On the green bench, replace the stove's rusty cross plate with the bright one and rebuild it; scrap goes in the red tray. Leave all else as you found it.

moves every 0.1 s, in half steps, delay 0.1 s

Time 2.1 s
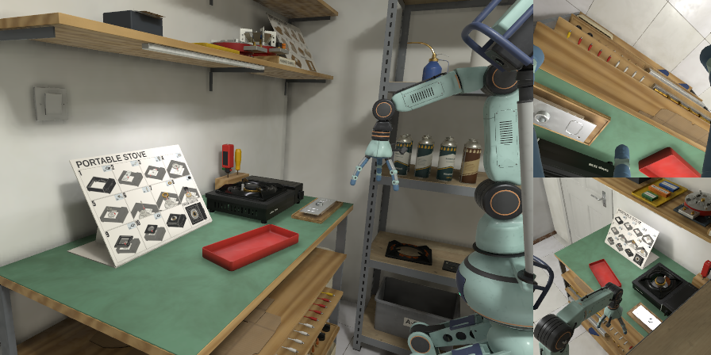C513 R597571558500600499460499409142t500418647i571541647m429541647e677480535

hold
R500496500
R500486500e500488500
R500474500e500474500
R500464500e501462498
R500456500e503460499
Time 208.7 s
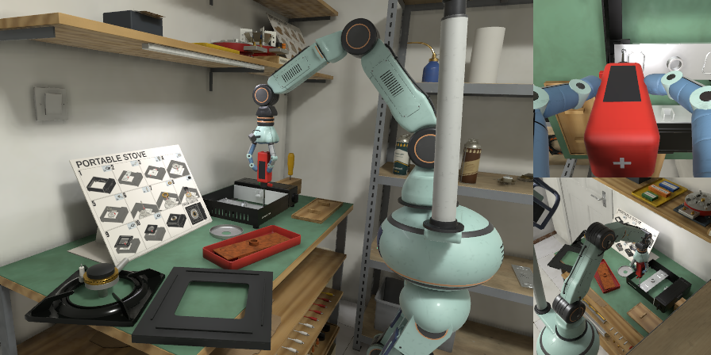C513 R500563563502600499448502585041t500471644i526515646m477513644e567456533

hold
hold
hold
Rt501530485m528484484
R502508501
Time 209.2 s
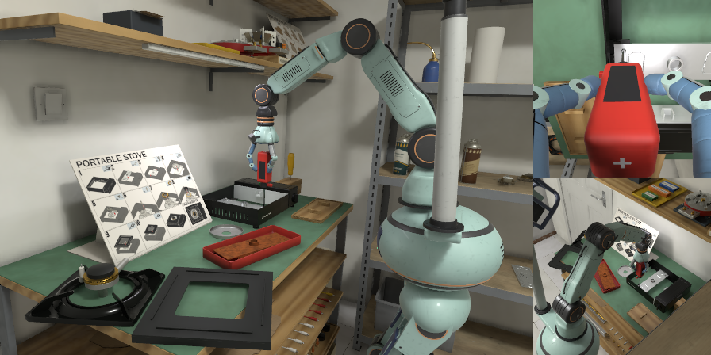C513 R499563563502600499448502585041t500471644i526515646m477513644e567456533

hold
hold
hold
hold
R501508498
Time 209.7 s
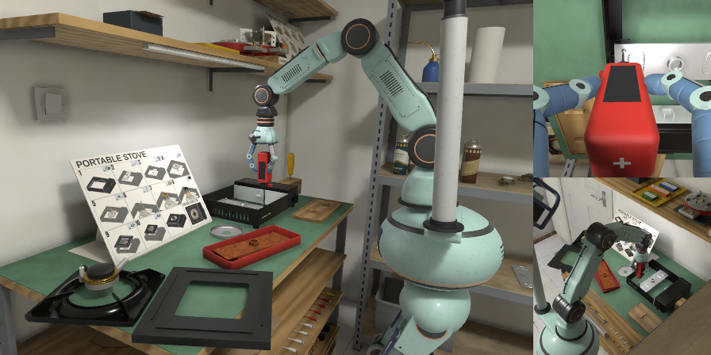C513 R500563563502600499448502585041t500471644i526515646m477514645e567456533

hold
Rt501530484i462475472m527483484
Rt501529485i463476474
R500506500
Rt501528485i460479473m523479485
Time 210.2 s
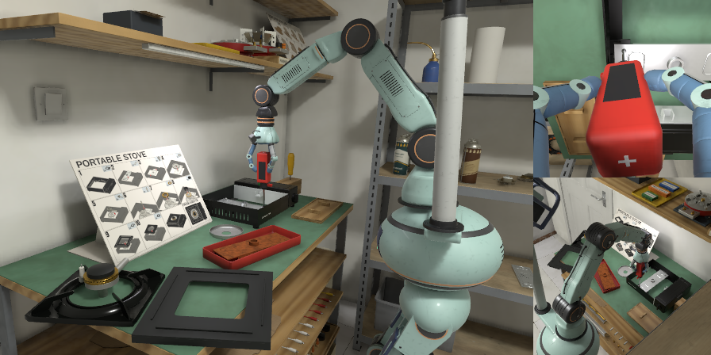C513 R500563563502600499447502585041t500472644i531512646m482517644e567456533

Rt501528486i456481473m519476486
Rt502527486i453484472m515472486
R500506496500502500500t502527486m513471486
R501502496500494500500t502527486i452486472m513470486
R501498498500484500500t502527486i452486472m513470486
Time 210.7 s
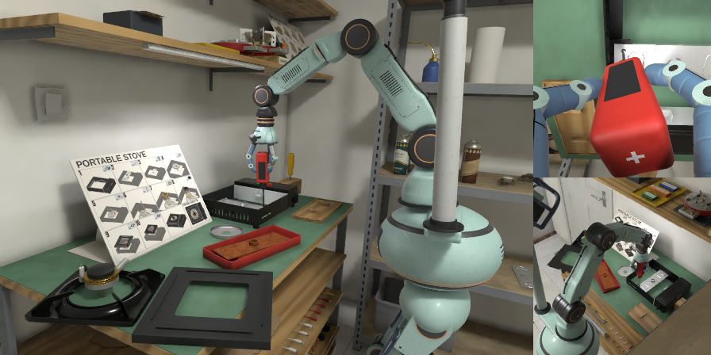C513 R500563563502600499445502583042t500473643i534510646m486520643e567457533

R501498496500476500500t502527487i451485471m513470486
R503496497500472500500t502527487i450483468
R503496499500472500500t502528486m518472484
R503496499500474500500t502529485i455481468
R503496499500478500500t502529484i457480469m523476483
